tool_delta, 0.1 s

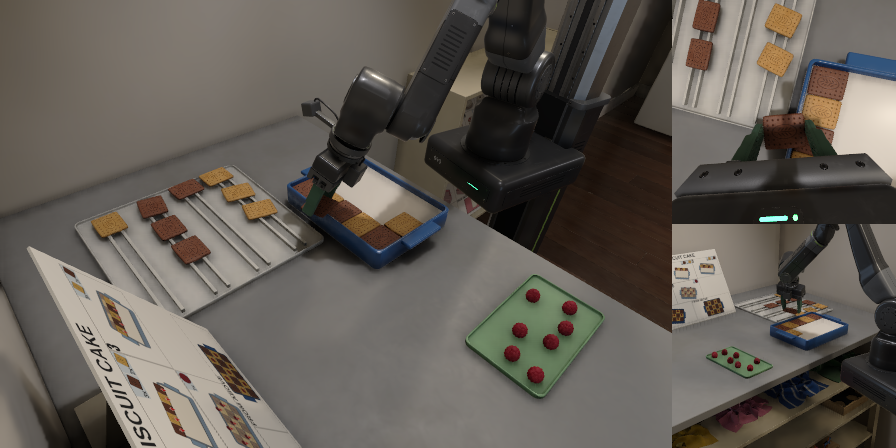R -11 486 652, -33 94 12, 50 6 87, 59. Base. Camera 1419, 3 64 77, 100 -4 0

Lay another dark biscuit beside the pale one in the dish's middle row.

R457545486493501521497 B500500500
